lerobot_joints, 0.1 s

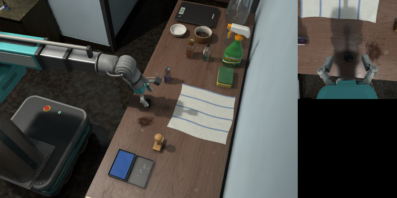R joints 84 86 90 0 -64 0, 133 -736 51, 5 -43 -90, -99 -12 0, 67. Torso joints 527. Camera -450 -972 953, 53 21 -82, 34 -94 -3
{"j1.pos": 83.5, "j2.pos": 85.7, "j3.pos": 90.3, "j4.pos": 0.0, "j5.pos": -64.3, "j6.pos": -0.3, "grip.pos": 95, "t1.pos": 526.7}

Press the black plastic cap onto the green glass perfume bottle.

{"j1.pos": 83.7, "j2.pos": 84.0, "j3.pos": 88.6, "j4.pos": 0.1, "j5.pos": -64.4, "j6.pos": -0.5, "grip.pos": 75, "t1.pos": 526.7}
